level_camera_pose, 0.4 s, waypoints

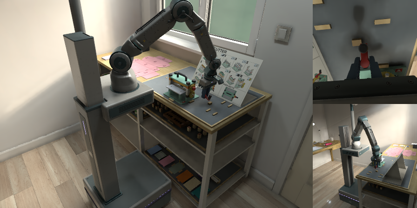R 288 671 1192, -9 99 9, -79 -1 -61, 21. Base. Camera 738, -1 52 85, 100 2 0
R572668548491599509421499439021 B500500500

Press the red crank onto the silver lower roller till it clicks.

R566668543454567558421499439000
